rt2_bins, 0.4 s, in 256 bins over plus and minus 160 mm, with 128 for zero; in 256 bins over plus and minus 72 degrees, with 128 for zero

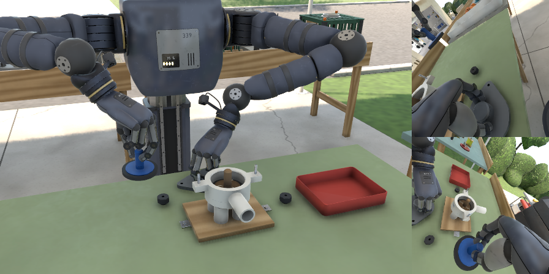R 495 -173 191, 0 0 -100, 48 88 0, 10, tips 16 34 124, 24 59 125, 6 57 126, -10 43 56, -22 42 51. L 349 14 27, 0 0 -100, -52 85 0, 41, tips 15 -17 125, 24 -73 126, 6 -73 125, -10 -42 56, -22 -42 51. Base. Camera 1221 -242 558, -87 26 -42, 28 96 0

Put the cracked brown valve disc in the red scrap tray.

0 128 128 128 128 128 128 255 128 128 128 128 128 128 128 128 128 128 128 128 128 128 128 133 129 165 128 128 128 135 128 126 128 127 129 128 128 128 128 129 129 131 129 130 134 128 128 128
